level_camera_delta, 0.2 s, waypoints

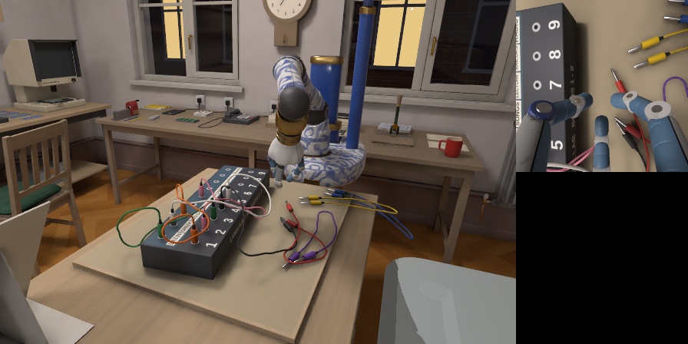R 70 358 873, -5 90 44, 65 36 -67, 26, tips 0 -21 147, 18 10 147, -18 10 147. Base. Camera 478, 0 36 93, 100 -1 0

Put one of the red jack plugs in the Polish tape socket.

R497526498511531522499t500500500i501499500m500500500
